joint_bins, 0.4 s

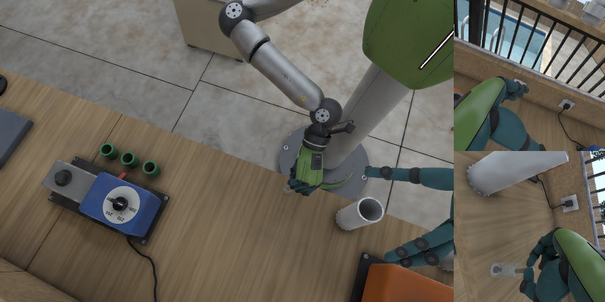R joints 77 20 -98 111 28 -66 35, 500 62 82, 43 -20 -88, 48 88 3, 0, tips 18 36 106, 19 53 108, 7 44 68, -10 41 60, -21 40 54. L joints 96 57 -63 128 52 -95 138, 541 205 445, 68 -49 -55, -56 -83 5, 96, tips 15 12 123, 21 -106 124, 4 -106 125, -13 -107 122, -28 -104 102. Camera 730 134 855, -18 -32 -93, -78 62 -7

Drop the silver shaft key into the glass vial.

128 128 124 126 125 131 132 0 128 128 128 128 128 128 128 128 128 128 128 128 128 128 128 128 128 128 128 128 128 128 255 128 128 128 128 128 128 128 128 128 128 128 128 128 128 128
